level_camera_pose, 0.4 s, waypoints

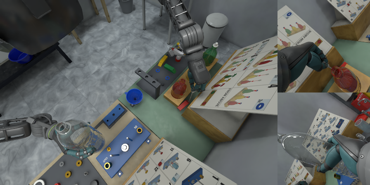R -226 472 49, 96 -9 26, 27 7 -96, 74, tips 12 3 124, 21 92 125, 4 92 125, -12 95 122. L 201 555 267, 9 99 -13, -37 16 92, 1, tips 16 -38 124, 24 -52 125, 5 -56 125, -10 -43 56. Base. Camera 710, -8 91 41, 100 9 0
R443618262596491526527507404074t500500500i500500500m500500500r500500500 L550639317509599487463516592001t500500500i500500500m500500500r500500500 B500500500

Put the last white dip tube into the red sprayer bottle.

R443618262596491526527507404059t502524499i500486501m501492500r500498500 L544639311505599489463512592000t500489496i500503499m500510495
